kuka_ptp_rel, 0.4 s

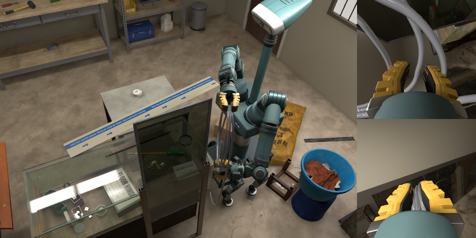R joints -52 50 4 44 16 13 150, 539 402 676, 49 87 0, 87 -49 0, 12. L joints 19 28 -32 96 101 81 -72, 594 461 345, 87 -49 0, 22 38 -90, 30. Torso joints 224. Camera 1094 1051 1498, -30 -61 -74, -90 43 2

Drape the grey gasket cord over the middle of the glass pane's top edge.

R: GRIP(10.1)
L: PTP_REL {A1 0.49, A2 -0.59, A3 -0.23, A4 0.55, A5 -0.57, A6 0.63, A7 -0.05}
L: GRIP(28.0)
